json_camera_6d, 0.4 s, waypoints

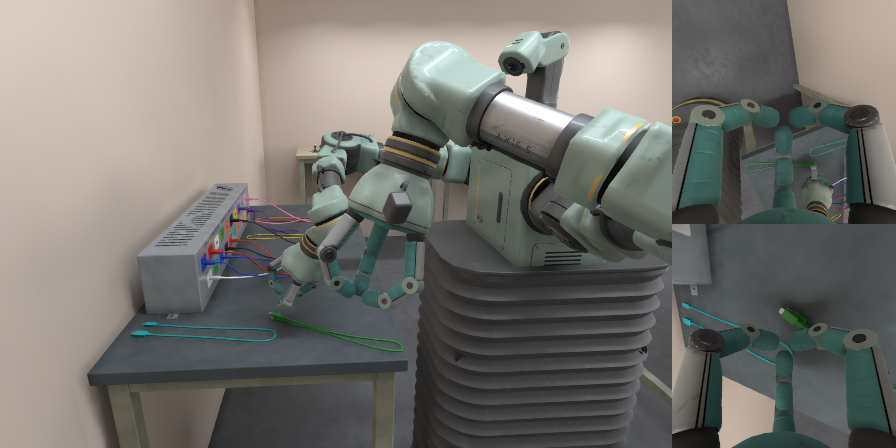R -116 159 909, -46 73 51, 75 63 -22, 12, tips 0 -14 132, 13 7 133, -12 7 132. L 23 82 465, -33 93 14, -86 -24 -45, 12, tips 0 14 132, 12 -7 132, -12 -7 133. Base. Camera 487, -2 -95 -30
{"right": {"position": [-0.116, 0.159, 0.909], "rotation": [0.480, -0.274, 0.833, 0.746, 0.628, -0.223], "gripper": 0.012, "thumb": [0.000, -0.014, 0.132], "index": [0.013, 0.007, 0.133], "middle": [-0.012, 0.007, 0.132]}, "left": {"position": [0.023, 0.082, 0.465], "rotation": [0.385, 0.274, -0.881, -0.860, -0.240, -0.450], "gripper": 0.012, "thumb": [0.000, 0.014, 0.132], "index": [0.012, -0.007, 0.132], "middle": [-0.012, -0.007, 0.133]}, "base": [0.000, 0.000, 0.000]}

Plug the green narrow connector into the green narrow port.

{"right": {"position": [-0.115, 0.185, 0.916], "rotation": [0.502, -0.266, 0.823, 0.740, 0.626, -0.248], "gripper": 0.013, "thumb": [0.000, -0.014, 0.133], "index": [0.012, 0.007, 0.133], "middle": [-0.013, 0.007, 0.133]}, "left": {"position": [0.023, 0.083, 0.465], "rotation": [0.385, 0.274, -0.881, -0.860, -0.240, -0.450], "gripper": 0.013, "thumb": [0.000, 0.014, 0.133], "index": [0.012, -0.007, 0.133], "middle": [-0.012, -0.007, 0.133]}, "base": [0.000, 0.000, 0.000]}
